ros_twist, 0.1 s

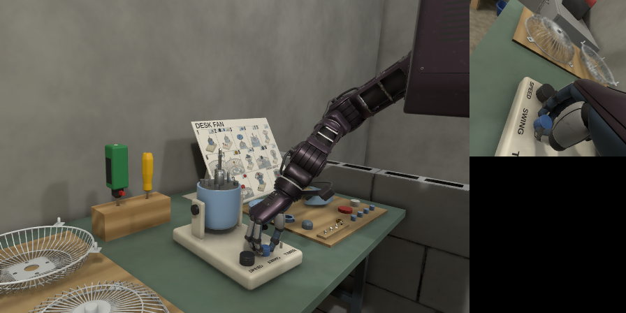R 323 125 52, -1 0 -100, 43 90 -1, 12, tips 12 28 104, 20 52 105, 5 52 105, -8 35 47, -18 35 43. Base. Camera -21 635 363, 64 -74 -20, -75 -66 4

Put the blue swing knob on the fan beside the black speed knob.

twist: {linear: {x: 0.000, y: 0.000, z: 0.000}, angular: {x: 0.00, y: 0.00, z: 0.00}}
gripper: {position: 0.000}
thumb: {thumb_x: -0.005, thumb_y: -0.050, thumb_z: 0.015}
index: {index_x: 0.005, index_y: 0.030, index_z: 0.010}
middle: {middle_x: 0.000, middle_y: 0.025, middle_z: 0.010}
ring: {ring_x: 0.000, ring_y: 0.000, ring_z: 0.000}
little: {little_x: 0.000, little_y: 0.000, little_z: 0.000}
cmd_vel: {linear: {x: 0.000, y: 0.000}, angular: {z: 0.00}}
